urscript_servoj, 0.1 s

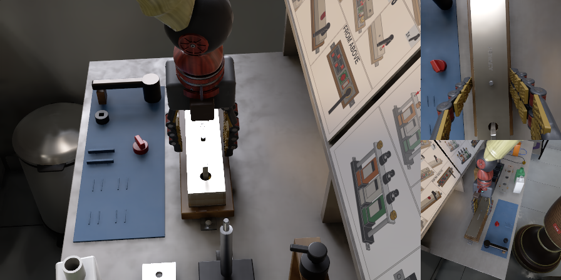R joints 27 22 46 77 23 35 79, 589 -211 50, 13 19 -97, 82 -57 0, 66. Torso joints 259. Camera 219 -725 707, 42 56 -72, 79 -62 -2
servoj([0.4675, 0.3918, 0.7978, 1.3407, 0.4042, 0.6110, 1.3813])
rq_move(127)
set_torso([0.259])

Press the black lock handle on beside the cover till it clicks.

servoj([0.4599, 0.3261, 0.7887, 1.3885, 0.4104, 0.6128, 1.4338])
